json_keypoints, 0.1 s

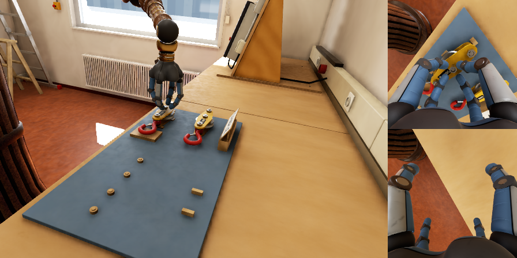R 353 -670 1252, 1 -1 -100, 17 -99 1, 195, tips 0 -110 179, 109 0 179, 0 109 179, -109 0 179. L 546 292 1041, 0 0 -100, 18 98 0, 34, tips 0 27 179, 27 0 179, 0 -27 179, -27 0 179. Base. Camera 771 -603 1416, -9 88 -47, 99 15 8
{"right": {"points": [351.6, -668.8, 1372.3, 334.1, -563.5, 1251.5, 371.1, -775.7, 1253.2], "thumb": [0.0, -109.6, 178.9], "index": [109.4, 0.0, 179.0], "middle": [0.0, 109.4, 179.0], "ring": [-109.4, 0.0, 179.0]}, "left": {"points": [546.5, 291.3, 1160.6, 551.1, 318.3, 1040.7, 541.1, 264.8, 1040.6], "thumb": [0.0, 27.0, 178.8], "index": [26.9, 0.4, 178.8], "middle": [0.1, -27.0, 179.0], "ring": [-26.8, 0.1, 178.9]}, "base": [0.0, 0.0, 0.000]}

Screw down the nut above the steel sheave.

{"right": {"points": [351.8, -668.6, 1372.4, 334.3, -563.3, 1251.6, 371.3, -775.5, 1253.3]}, "left": {"points": [546.9, 292.2, 1151.8, 551.6, 319.1, 1031.9, 541.7, 265.9, 1031.8], "thumb": [0.0, 26.9, 178.8], "index": [27.4, 0.5, 178.9], "middle": [0.2, -26.9, 179.0], "ring": [-26.2, -0.1, 178.7]}, "base": [0.1, 0.1, 0.000]}
